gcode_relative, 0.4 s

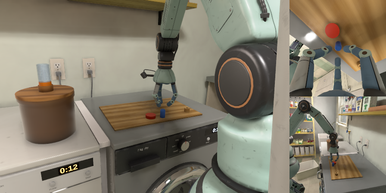R 346 -297 77, 0 0 -100, -13 -99 0, 35, tips 0 -25 146, 22 13 147, -22 13 146. Base. Camera -49 359 328, 58 -77 -28, -79 -61 2

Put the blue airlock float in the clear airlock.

G91 G1 X-0.1 Y0.0 Z-8.3 A0.0 B0.0 C0.0 S34.7
